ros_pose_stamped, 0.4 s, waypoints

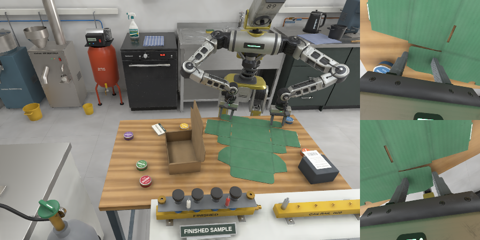R 289 -103 21, 0 -8 -100, 0 -100 8, 56. L 288 218 20, 0 8 -100, 0 -100 -8, 56. Base. Camera 1501 -129 883, -78 -18 -61, -23 97 1
right_pose: {position: {x: 0.2890, y: -0.1027, z: 0.0207}, orientation: {x: 0.999, y: -0.001, z: 0.000, w: 0.039}}
right_gripper: {position: 0.0559}
left_pose: {position: {x: 0.2884, y: 0.2177, z: 0.0202}, orientation: {x: -0.999, y: -0.002, z: 0.001, w: 0.038}}
left_gripper: {position: 0.0559}
base: {forward: 0.0000, left: 0.0000, turn_left: 0.000}

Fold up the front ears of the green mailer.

right_pose: {position: {x: 0.2895, y: -0.0841, z: 0.0592}, orientation: {x: 1.000, y: 0.002, z: 0.000, w: -0.009}}
right_gripper: {position: 0.0550}
left_pose: {position: {x: 0.2882, y: 0.1991, z: 0.0586}, orientation: {x: -1.000, y: 0.001, z: -0.003, w: -0.013}}
left_gripper: {position: 0.0550}
